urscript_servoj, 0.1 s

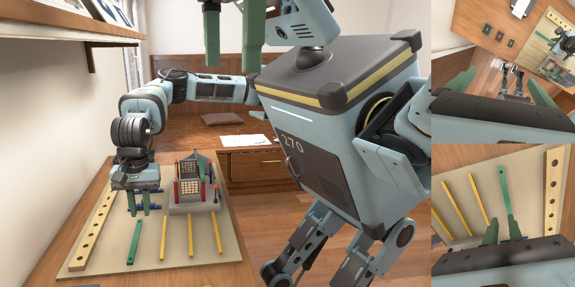R joints 126 16 -106 82 -81 77 -12, 554 -62 85, 1 0 -100, 97 -25 1, 21. L joints 166 38 -97 86 -53 114 -126, 438 229 460, 0 0 -100, 0 -100 0, 110. Torso joints 388. Base. Camera 592 573 478, -34 -88 -34, -93 37 -2
servoj([2.2015, 0.2851, -1.8530, 1.4333, -1.4103, 1.3502, -0.2019]) # right
rq_move(206) # right
servoj([2.8945, 0.6692, -1.6850, 1.5025, -0.9193, 1.9979, -2.2001]) # left
rq_move(0) # left
set_torso([0.388])
set_base([0.000, 0.000, 0.0000])

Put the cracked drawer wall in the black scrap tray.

servoj([2.2705, 0.4095, -1.8483, 1.6162, -1.3894, 1.3749, -0.1513]) # right
servoj([2.8948, 0.6682, -1.6850, 1.5019, -0.9195, 1.9983, -2.1999]) # left
